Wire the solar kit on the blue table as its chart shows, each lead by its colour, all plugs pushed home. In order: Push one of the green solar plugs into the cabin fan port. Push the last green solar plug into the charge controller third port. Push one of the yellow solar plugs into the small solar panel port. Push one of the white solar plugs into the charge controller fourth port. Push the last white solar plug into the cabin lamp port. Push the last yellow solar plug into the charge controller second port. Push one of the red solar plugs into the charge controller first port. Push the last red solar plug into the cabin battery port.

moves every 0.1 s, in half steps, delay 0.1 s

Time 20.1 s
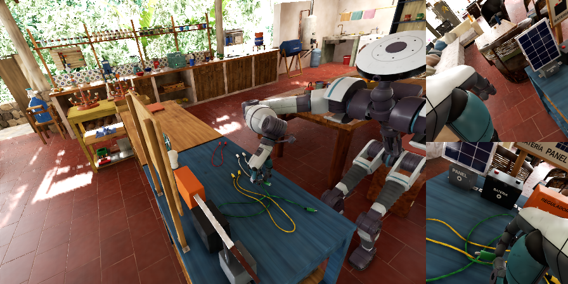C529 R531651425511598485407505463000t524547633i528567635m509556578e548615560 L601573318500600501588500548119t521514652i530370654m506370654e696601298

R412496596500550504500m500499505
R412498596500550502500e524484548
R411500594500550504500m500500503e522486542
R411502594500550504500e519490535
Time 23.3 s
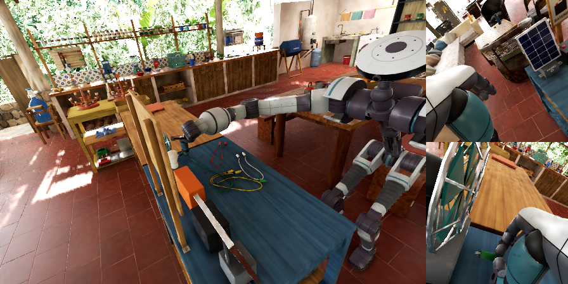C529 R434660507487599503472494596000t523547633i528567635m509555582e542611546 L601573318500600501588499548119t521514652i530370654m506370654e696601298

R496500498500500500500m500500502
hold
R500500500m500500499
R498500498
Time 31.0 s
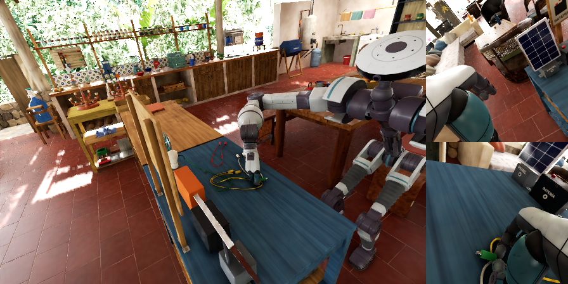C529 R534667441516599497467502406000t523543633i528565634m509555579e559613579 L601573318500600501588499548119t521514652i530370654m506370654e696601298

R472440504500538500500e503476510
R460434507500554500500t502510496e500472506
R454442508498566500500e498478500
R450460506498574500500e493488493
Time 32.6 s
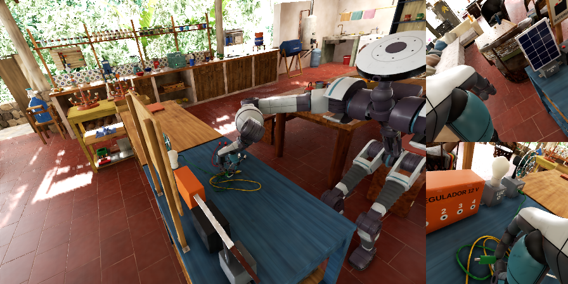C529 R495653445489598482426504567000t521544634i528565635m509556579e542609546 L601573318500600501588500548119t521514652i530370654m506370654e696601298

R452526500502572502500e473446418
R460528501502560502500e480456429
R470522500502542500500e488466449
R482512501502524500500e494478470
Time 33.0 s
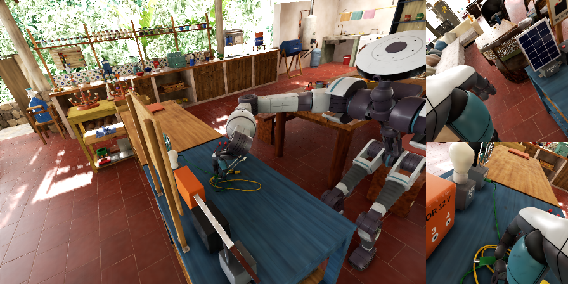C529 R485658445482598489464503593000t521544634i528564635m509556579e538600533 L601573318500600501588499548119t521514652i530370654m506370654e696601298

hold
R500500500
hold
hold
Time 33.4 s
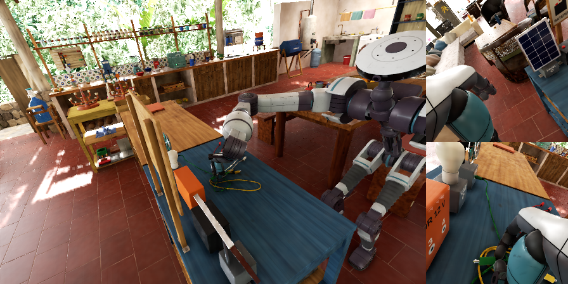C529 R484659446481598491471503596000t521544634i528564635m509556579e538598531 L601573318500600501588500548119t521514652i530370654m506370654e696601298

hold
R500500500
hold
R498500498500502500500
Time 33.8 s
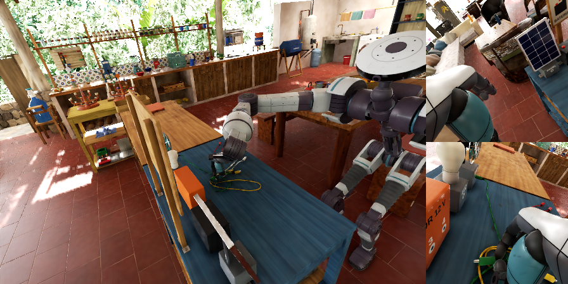C529 R484659446481598491471503596000t521544634i528564635m509556579e538599531 L601573318500600501588500548119t521514652i530370654m506370654e696601298

R487502493500508500500e496484480
R475504484500516500500e495470462
R459504471500524500500e493462434
R451504466500530500500e493462416
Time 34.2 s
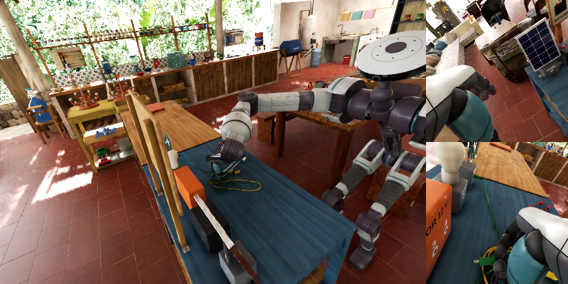C529 R480660444481598493478503598000t521544634i528564635m509556579e537594523 L601573318500600501588500548119t521514652i530370654m506370654e696601298

R456504472500528500500e496466422
R468502481500520502500e499472444
R483500491500510502500e499486468
hold
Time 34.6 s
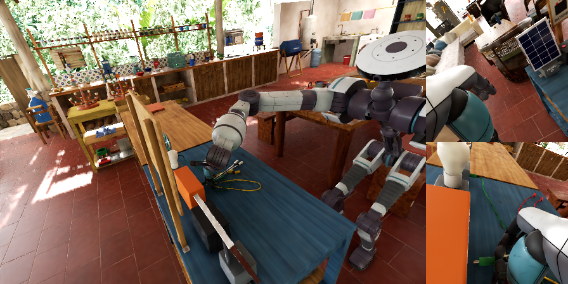C529 R472661438480598497496503600000t521544634i528564634m509556579e536588510 L601573318500600501588499548119t521514652i530370654m506370654e696601298

R500498500
hold
hold
hold
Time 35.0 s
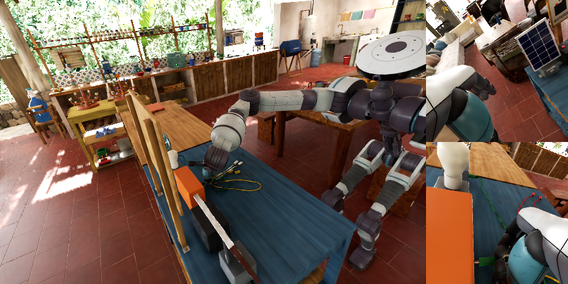C529 R472660438480598497496503600000t521544634i528564634m509556579e536588510 L601573318500600501588500548119t521514652i530370654m506370654e696601298

hold
hold
hold
hold
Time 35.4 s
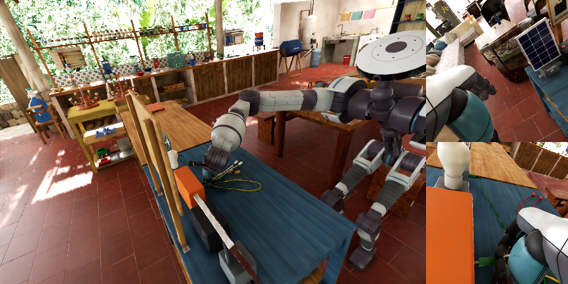C529 R472660438479598496496503600000t521544634i528564634m509556579e536588510 L601573318500600501588500548119t521514652i530370654m506370654e696601298

hold
hold
hold
R496498498495502508500e500486504
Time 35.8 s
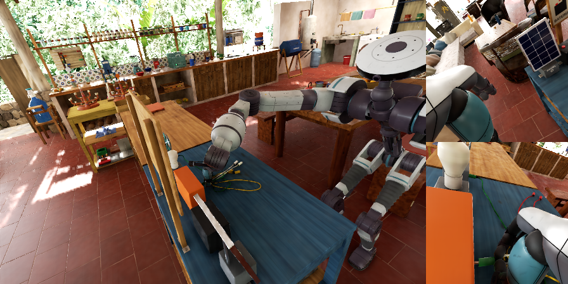C529 R472660438479598496496503600000t521544634i528564634m509556579e536588510 L601573318500600501588500548119t521514652i530370654m506370654e696601298

R492498497491502515500e500474506
R490498497e502478504
R492500495
R489500493
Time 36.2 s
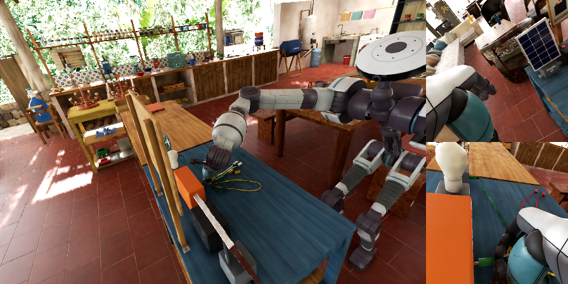C529 R470660437473596493497506600000t521544634i528564634m509556579e536584511 L601573318500600501588500548119t521514652i530370654m506370654e696601298

R489502493500500500500
R487500491
R487498489
R483500487
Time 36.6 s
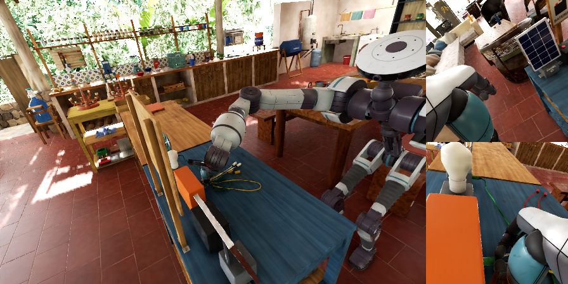C529 R468660436473596493497507600000t521544633i528564634m509556579e536585508 L601573318500600501588500548119t521514652i530370654m506370654e696601298

R479500486t505510496
R479502490
hold
hold
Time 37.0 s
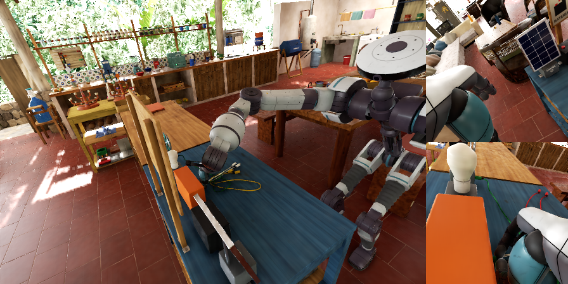C529 R466660435473596493497507600000t519547633i528566635m509556579e536586507 L601573318500600501588500548119t521514652i530370654m506370654e696601298

R496500498i502491496
R502500500t506502499i501497498m500499503
R502498500t504492501i499510500m500500507
R502496500t503486501i497517500m500497510
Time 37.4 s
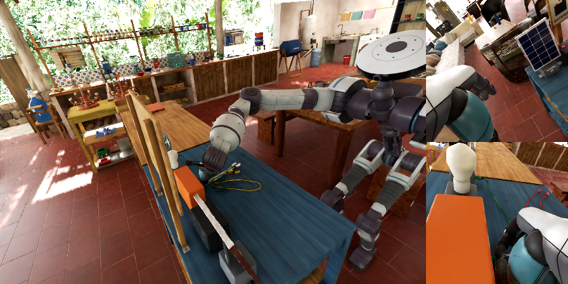C529 R466660435473596493497507600000t520546633i528566635m509555581e536585508 L601573318500600501588500548119t521514652i530370654m506370654e696601298

R504490502t503485502i497519501m500499510
R506484503500502500500t502490501i498511500m500500507
R517474511500514500500t502496499e502476500
R527466516500528498500t501500499e505458492
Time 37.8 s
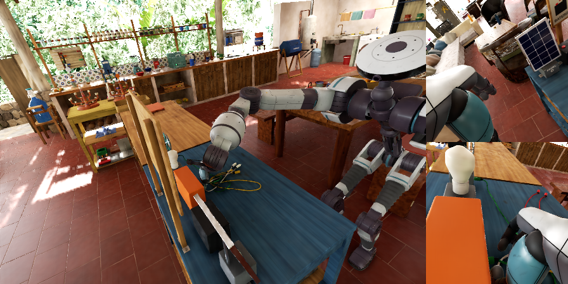C529 R467658435472596493498507600018t523531635i525585635m509554592e537583508 L601573318500600501588500548119t521514652i530370654m506370654e696601298

R540462523500546498500e509444483 Le502498500
R548464528500562496500i500499500e512442479
R546474528500572494500e510456475
R538482525500576494500e506476475
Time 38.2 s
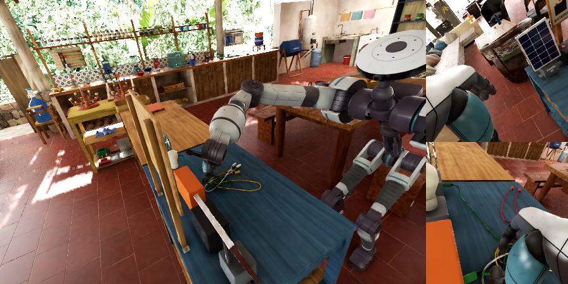C529 R476651441473596502534507594018t524531634i525585635m509554593e539572505 L601573318500600501588500548119t521514652i530370654m506370654e696601298

R530490524500578494500e503498488
R526496524500578494500e496518496
R524494520498578494500e497520510
R526496520498578494500
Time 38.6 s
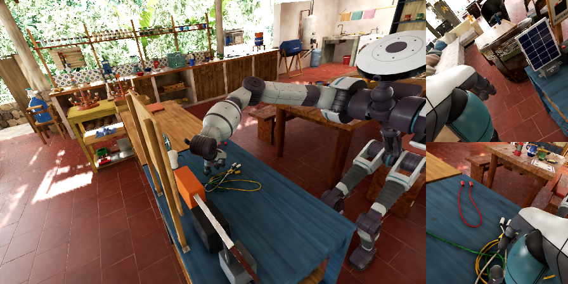C529 R483648446480597515579507561018t524532634i525585635m509554593e538573505 L601573318500600501588500548119t521514652i530370654m506370654e697600298

R526498522498576496500
R522498522496576496500
R520504524496578496500
R518508523496578496500e502510570
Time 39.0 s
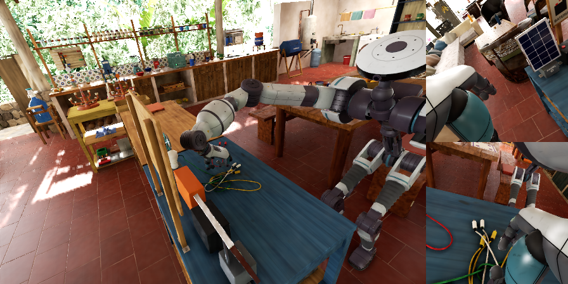C529 R488647451492597521599506510018t524532634i525585635m509554593e538576515 L601573318500600501588500548119t521514652i530370654m506370654e697601298

R516510521494578499500e505506584
R514510521494578499500
R516512523494578499500
R516512523494578500500
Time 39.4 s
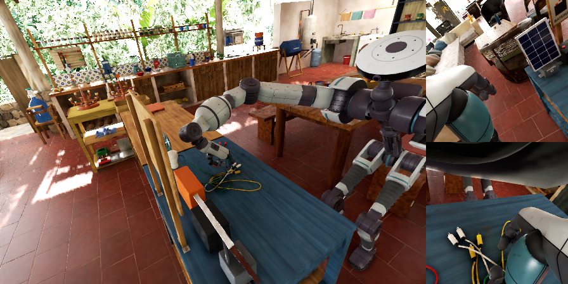C529 R492649455504598520590505456018t524532634i525585635m509554593e540578532 L601573318500600501588500548119t521514652i530370654m506370654e696601298

R514512523492578501500
R512516521492576501500
R507524517492574501500
R503530514494570502500
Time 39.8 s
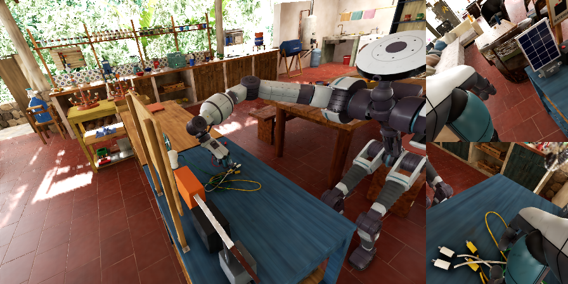C529 R495652459512598513553504415018t524532634i525585635m509554593e546580554 L601573318500600501588500548119t521514652i530370654m506370654e696601298

R499526510494554502500
R499518506496534502500
R498510502496518500500
hold
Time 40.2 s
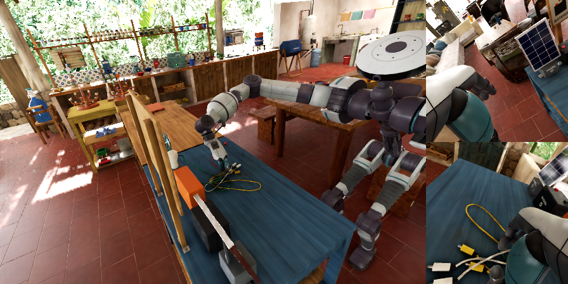C529 R495657460515599506522503402018t524532634i525585635m509554593e550581564 L601573318500600501588500548119t521514652i530370654m506370654e696601298

R500502500
hold
R502502500t500501499i500499500
R502510504496496498500t500504499i500495500
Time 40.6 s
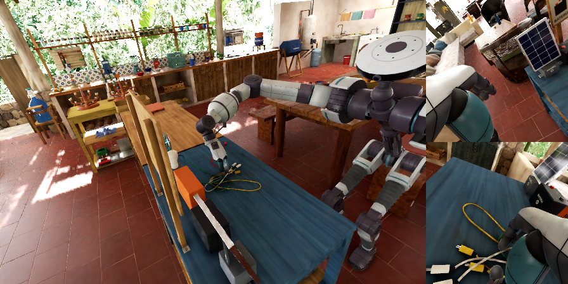C529 R495657460515599505520502402018t524532634i525585635m509554593e550582565 L601573318500600501588500548119t521514652i530370654m506370654e696601298

R505520508490494497500t500504500
R505530510488492495500i501495500
R505532512488492495500t500502500i501495500
R505530510490492495500t500502500i501495500
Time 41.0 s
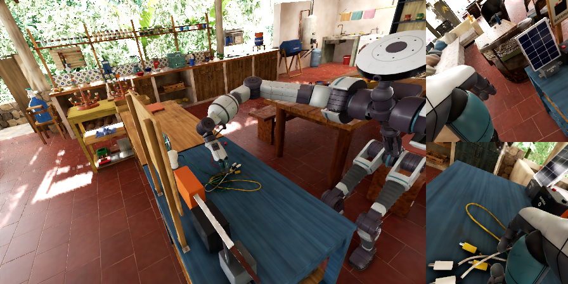C529 R496662461517599499525495403011t524536633i526579635m509554593e550586566 L601573318500600501588500548119t521514652i530370654m506370654e696601298

R505530508492494495500t500502500i500495500
R504526502t500503500i500495500
R500518500t500503500i500495500
R500510500t500504500i501496501
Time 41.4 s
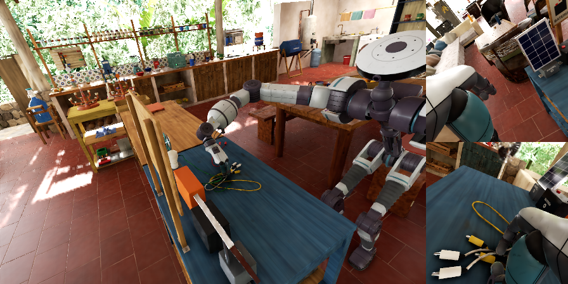C529 R497667462520598495528489405005t524539633i527573635m509554593e550590566 L601573318500600501588500548119t521514652i530370654m506370654e696601298

Rt500504500i500499501
R498508502500500500500t500504500i500501501
Rt500500499i499500500
Rt500501498i500497499m500500499
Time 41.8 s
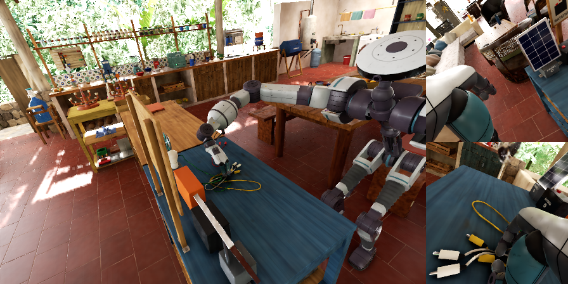C529 R497667462520598494528489405000t524543634i527571635m509554593e550590566 L601573318500600501588500548119t521514652i530370654m506370654e696601298

Rt501504497i501494498m500500496
Rt501507497i501492497
Rt501507497i501493497m500500496
Rt501506498i501495498m500500496
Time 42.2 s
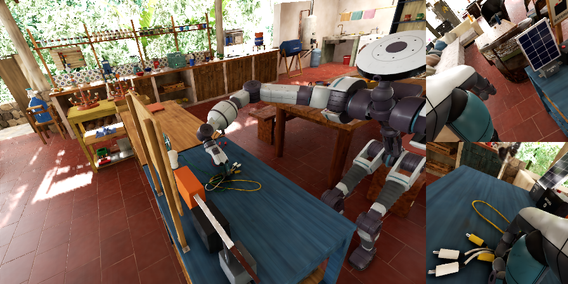C529 R497668462520598494528489405000t525545631i528567633m509554589e550590566 L601573318500600501588500548119t521514652i530370654m506370654e696601298

Ri501495498m500500496
Rm500500496
Rt500506498i501494498m500500496
Rm500500496
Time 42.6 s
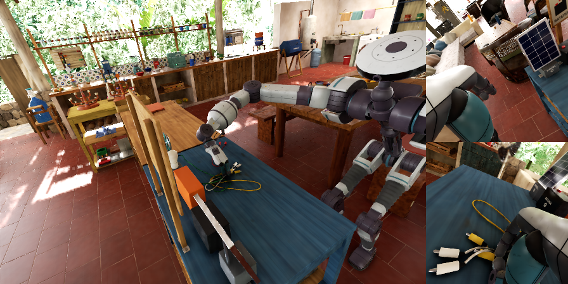C529 R497668462520598494528489405000t525546632i528567634m509554584e550590566 L601573318500600501588500548119t521514652i530370654m506370654e696601298

Rt501507498m500500496
Ri501493497m500501497
hold
Rt501507497
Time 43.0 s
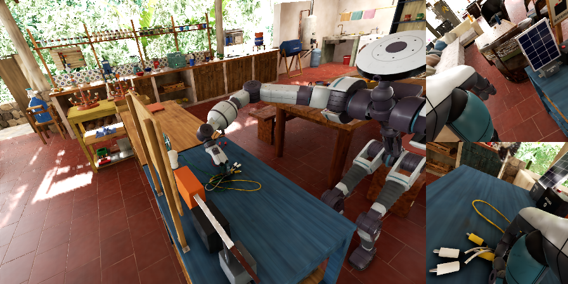C529 R497668462520598494528489405000t524546633i528566634m509555579e550590566 L601573318500600501588500548119t521514652i530370654m506370654e696601298

R500502502
R502496500500498500500t501508497
R502486496500496500500
R506468479500484500500t501507497i501494497e490482477
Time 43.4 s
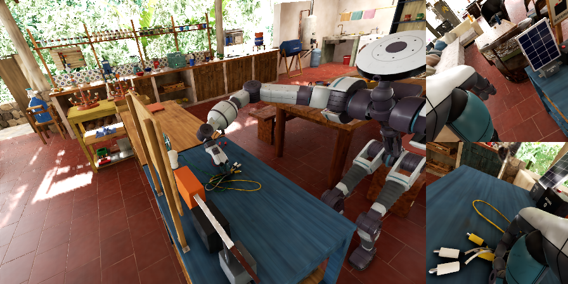C529 R497667462520598494529489405000t524546633i528566635m509555579e550590566 L601573318500600501588500548119t521514652i530370654m506370654e696601298

R513450461500468500500t501504498i501496498e476478448
R521442438502450500500e461474411
R527442419502436500500i501495498
R531454411502428498500t501506498
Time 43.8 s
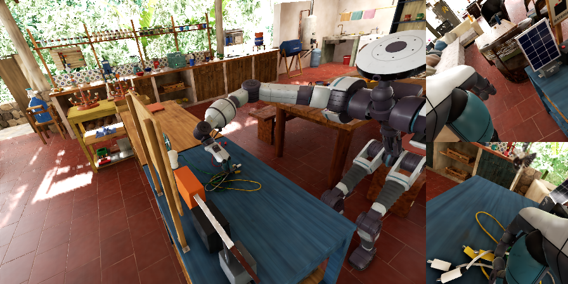C529 R500657454520598500553489416000t524546633i528566635m509555579e544585550 L601573318500600501588500548119t521514652i530370654m506370654e696601298

R531468411504426498500t501507497i501494497
R531484413504426500500t501508496i501493496
R531490413504426500500t501509496i501492496e480494349
R533494415504426500500e487492347
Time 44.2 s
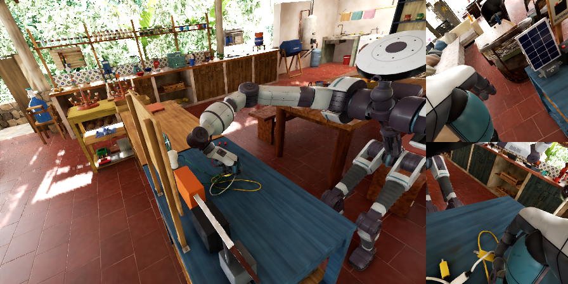C529 R506652436517598510588489454000t524546633i528566635m509555579e537584521 L601573318500600501588499548119t521514652i530370654m506370654e696601298

R533496413504426500500e497494348
R533496415504426500500i502491495
R535496415504426500500e516490358
R535498415504426502500e527474359
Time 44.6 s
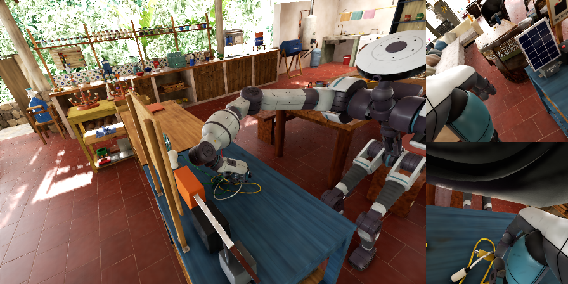C529 R513651419510598519599489504000t524546634i528566636m509555579e538583492 L601573318500600501588499548119t521514652i530370654m506370654e696601298

R533500415504426502500e538460358
R533500415504426502500e551448361
R533502415502428504500e557450369 Le504498500
R533504415502426504500e559458387
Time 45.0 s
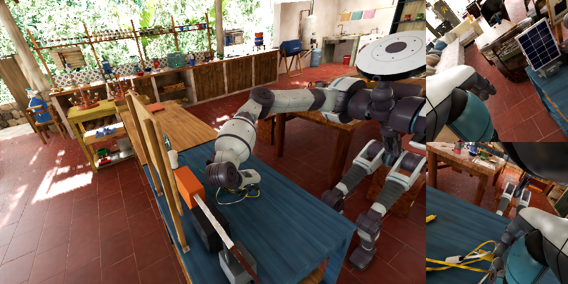C529 R519651402499597522584489554000t525546634i528566636m509555579e547574464 L601573318500600501588499548119t521514652i530370654m506370654e697600298

R531508417502426504500e554476399
R531504415502426504500
R531506417502426502500
R531508417500426502500e528508452
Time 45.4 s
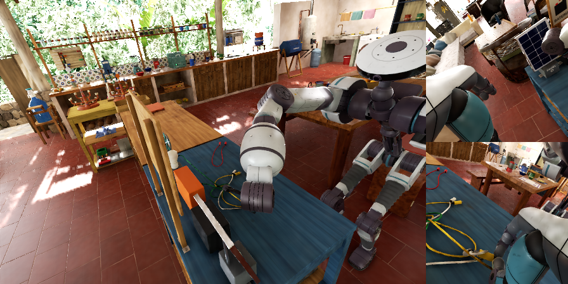C529 R525653385486597519545489588000t525546634i528566636m509555579e558570446 L601573318500600501588499548119t521514652i530370654m506370654e697600298

R531512417500426504500e515524467 Le500500500
R529518419500428504500e510536473
R529526419500430504500e506542477 Le496504500
R522524432498442502500e501540486
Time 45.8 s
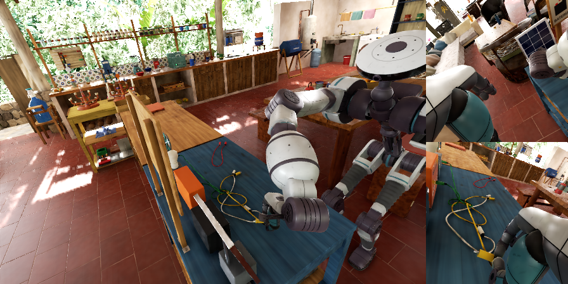C529 R531656368478597510495489599000t525546634i528566635m509555579e560577440 L601573318500600501588500548119t521514652i530370654m506370654e697600298

R518520450498460502500e499536490
R508510471498478502500e498524498
R505504488498490502500
R502502498t501508496i501493496
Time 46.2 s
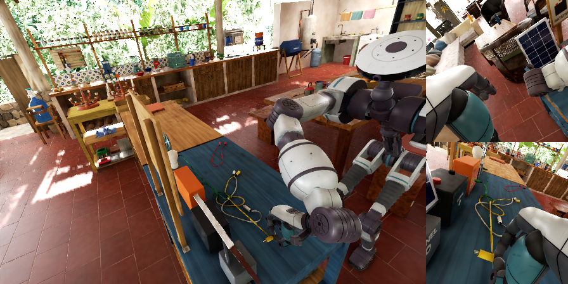C529 R534659359476597504471489595000t525546634i528566635m509555579e560583438 L601573318500600501588500548119t521514652i530370654m506370654e696601298

Rt500506497i500495497
Rt500505498i500496498
R494500495502500498500
R481500488503498494500m500500501
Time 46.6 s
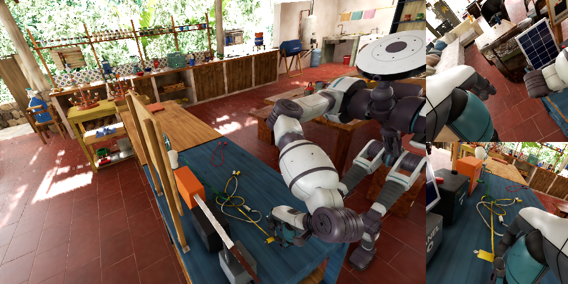C529 R534659358475597503470489595000t524546634i528566636m509555579e561583438 L601573318500600501588500548119t521514652i530370654m506370654e696601298

R464500477507498487500
R449500468509498483500
R451498468509498483500t501506497i501495497
R462500473507498487500i501494497m500500499
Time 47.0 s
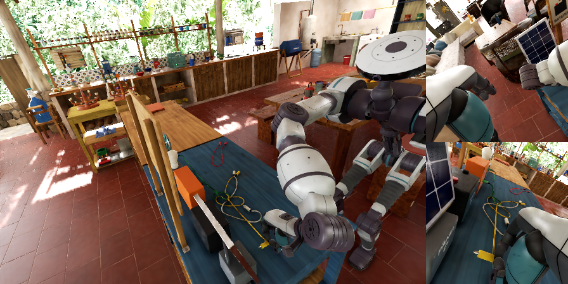C529 R526659353485599508468487594000t524546634i528566636m509555580e567588429 L601573318500600501588500548119t521514652i530370654m506370654e696601298

R477500484503498494500t501507496i502493496
R489498493502498498500t501508496i502492496
Rt501509495
Rt500507497i500494497
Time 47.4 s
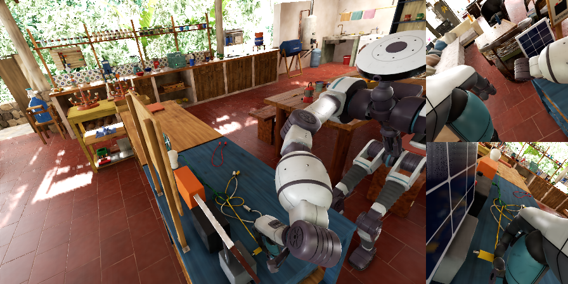C529 R522659351491599512466486593000t525546634i529565636m509555579e572590425 L601573318500600501588500548119t521514652i530370654m506370654e696601298

Rt500505498i500496498
R498502498500502500500t500505497e507496493
R496502496504506496500m500500501e530502471
R494498495503508494500e541506459
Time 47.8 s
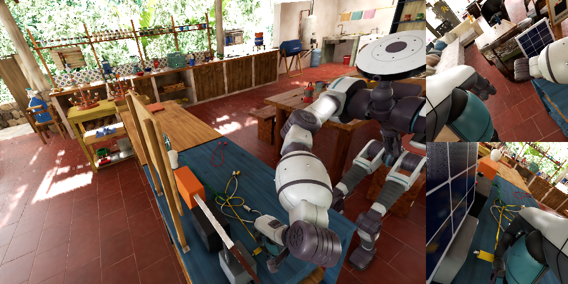C529 R521659351491599512467486593000t524546634i528566636m509555579e574590422 L601573318500600501588500548119t521514652i530370654m506370654e696601298

R491496493502506496500t500506497i500495497
R489496493t500507497i500494497
R489500493i501494497m500500499
R487500493t501505497i501495497
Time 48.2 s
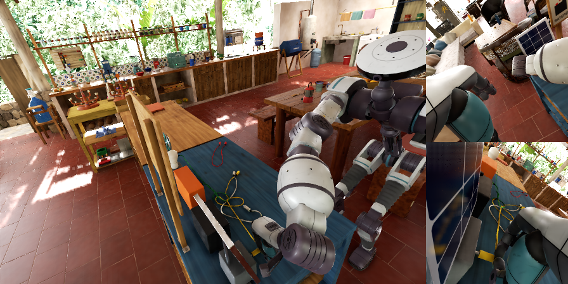C529 R520659349495599513470486594000t524546634i528565636m509555580e580593417 L601573318500600501588499548119t521514652i530370654m506370654e697601298

R489500491
R489500491t501506497
R491500493i501494497
R492502497t501507496i501493496
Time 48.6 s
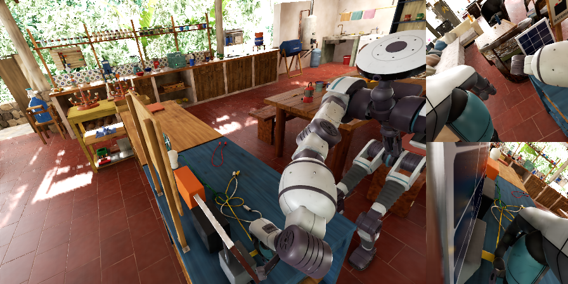C529 R518659348495599513470486594000t524546634i528566636m509555579e587599412 L601573318500600501588500548119t521514652i530370654m506370654e697601298

Rt501508496i501492496
R492502501t502509495i502491495
Rt502510495i502490494
hold
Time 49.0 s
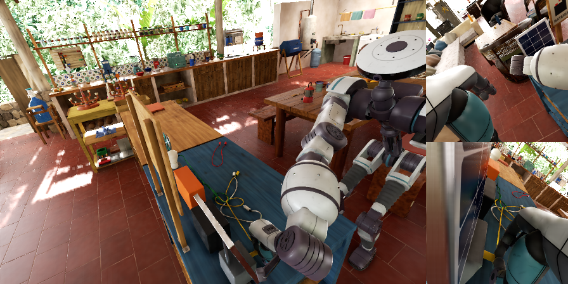C529 R518659347494599513470485594000t524547634i527566636m509555579e588600411 L601573318500600501588500548119t521514652i530370654m506370654e697601298

hold
R488502503
R486502505
hold
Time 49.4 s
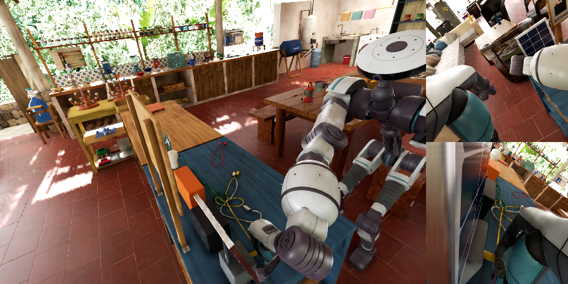C529 R518659347494599513470485594000t523547634i527566636m509555579e589600410 L602573318500600501588500548119t521514652i530370654m506370654e697601298

hold
hold
hold
hold
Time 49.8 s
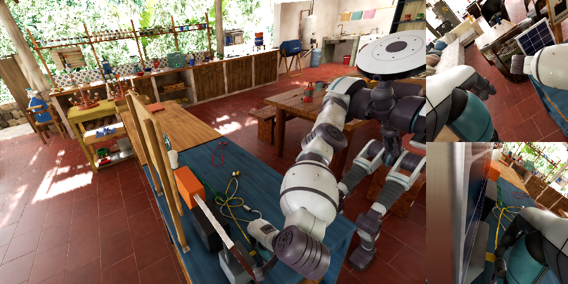C529 R516659348494599513470485594000t523547634i527566636m509555579e588600411 L601573318500600501588500548119t521514652i530370654m506370654e696601298

hold
R496500500
R494500500e502506502
Re496502504
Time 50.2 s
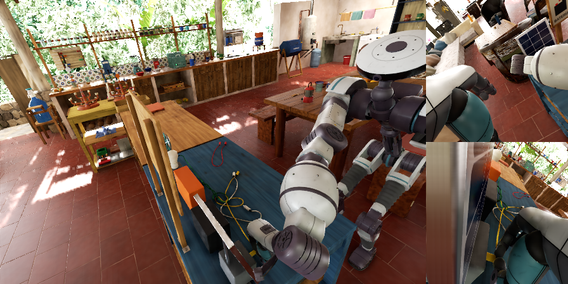C529 R516659348494599513470486594000t523547634i527566636m509555579e589601410 L601573318500600501588500548119t521514652i530370654m506370654e696601298

R494500502
hold
hold
Ri502490494
